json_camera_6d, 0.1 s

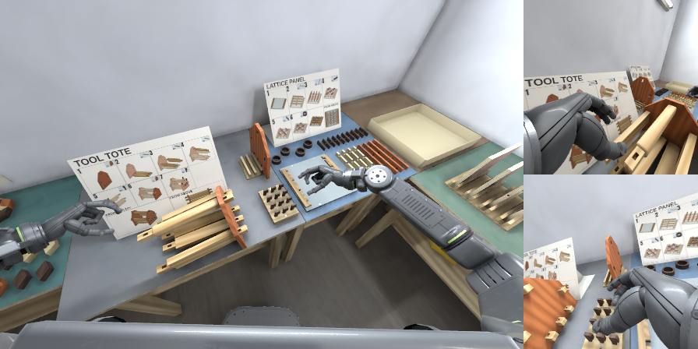R 146 32 619, -81 53 25, -28 -73 63, 40, tips 12 8 106, 18 73 107, 4 47 94, -8 34 55, -18 32 50. L -376 116 478, 74 32 59, 3 86 -50, 39, tips 13 -13 104, 20 -65 106, 5 -65 105, -8 -34 55, -18 -33 50. Base. Camera 670, 0 -63 -78
{"right": {"position": [0.146, 0.032, 0.619], "rotation": [-0.516, -0.440, -0.735, -0.276, -0.727, 0.629], "gripper": 0.040, "thumb": [0.012, 0.008, 0.106], "index": [0.018, 0.073, 0.107], "middle": [0.004, 0.047, 0.094], "ring": [-0.008, 0.034, 0.055], "little": [-0.018, 0.032, 0.050]}, "left": {"position": [-0.376, 0.116, 0.478], "rotation": [0.668, -0.390, -0.634, 0.028, 0.864, -0.503], "gripper": 0.039, "thumb": [0.013, -0.013, 0.104], "index": [0.020, -0.065, 0.106], "middle": [0.005, -0.065, 0.105], "ring": [-0.008, -0.034, 0.055], "little": [-0.018, -0.033, 0.050]}, "base": [0.000, 0.000, 0.000]}

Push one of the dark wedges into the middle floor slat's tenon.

{"right": {"position": [0.146, 0.032, 0.619], "rotation": [-0.517, -0.440, -0.735, -0.276, -0.727, 0.629], "gripper": 0.060, "thumb": [0.012, -0.011, 0.103], "index": [0.013, 0.089, 0.104], "middle": [0.005, 0.036, 0.063], "ring": [-0.008, 0.034, 0.055], "little": [-0.018, 0.032, 0.050]}, "left": {"position": [-0.377, 0.116, 0.479], "rotation": [0.669, -0.390, -0.633, 0.028, 0.864, -0.503], "gripper": 0.039, "thumb": [0.013, -0.013, 0.104], "index": [0.020, -0.065, 0.106], "middle": [0.005, -0.065, 0.105], "ring": [-0.008, -0.034, 0.055], "little": [-0.018, -0.033, 0.050]}, "base": [0.000, 0.000, 0.000]}
